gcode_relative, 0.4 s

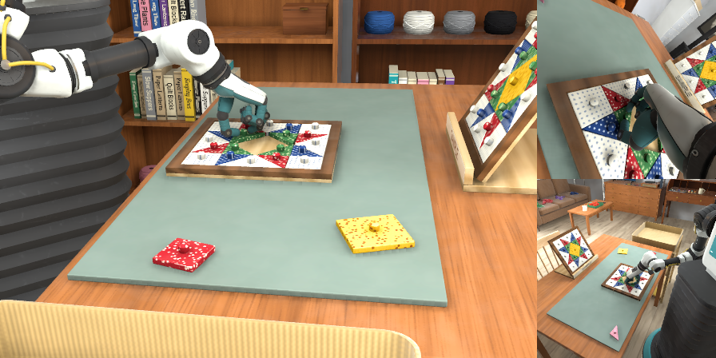R 326 -306 20, 1 0 -100, 100 -8 1, 8, tips 17 30 107, 18 62 108, 6 44 65, -10 42 57, -22 42 52. Base. Camera -206 -1314 414, 46 80 -39, 86 -51 -3

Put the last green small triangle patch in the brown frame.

G91 G1 X-0.3 Y0.1 Z3.6 A0.0 B0.0 C0.0 S14.0
M100 (thumb) 0.0 -0.2 -1.7
M100 (index) 0.0 1.1 -0.4
M100 (middle) 0.0 0.0 7.3
M100 (ring) 0.1 -0.6 4.8
M100 (little) 0.8 -2.4 5.2
